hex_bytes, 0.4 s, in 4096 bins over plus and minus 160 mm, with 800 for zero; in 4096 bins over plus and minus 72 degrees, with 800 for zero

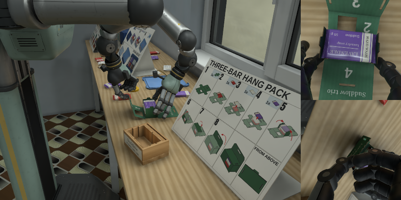R -103 427 944, 22 95 22, 59 -31 75, 0, tips 0 3 144, 23 11 108, 0 11 108, -23 11 108. L 23 480 966, -53 84 -10, -18 0 98, 88, tips 0 51 145, 23 -77 145, 0 -55 148, -23 -77 145. Base. Camera 515, 0 43 90, 100 0 0

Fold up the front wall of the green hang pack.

6F892D7C7773722654FFF8007E380A8008008008008008008008008007F57FB7FC80488D8066B9800800800800800800800800800800800800800800800
